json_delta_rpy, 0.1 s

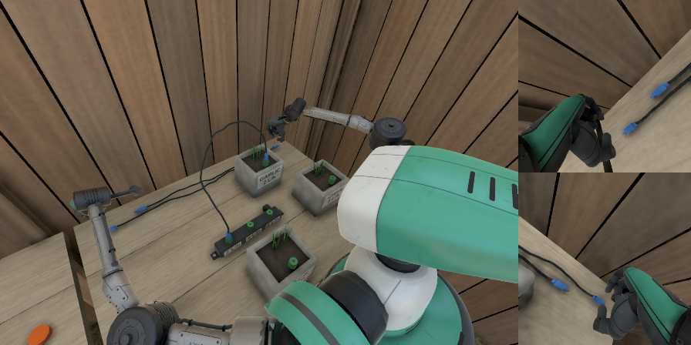R 712 -288 82, -7 -6 -100, 100 1 -7, 15, tips 18 26 106, 18 68 107, 6 44 74, -10 41 66, -21 39 59. L 707 459 77, 3 26 -96, -100 -1 -3, 14, tips 17 -26 106, 17 -68 108, 6 -44 74, -10 -40 66, -21 -39 60. Base. Camera 83 339 722, 54 -47 -70, -61 -79 5

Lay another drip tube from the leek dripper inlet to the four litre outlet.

{"right": {"position": {"x": 0.3, "y": 0.0, "z": -12.7}}, "left": {"position": {"x": 0.1, "y": 0.0, "z": -12.8}}}
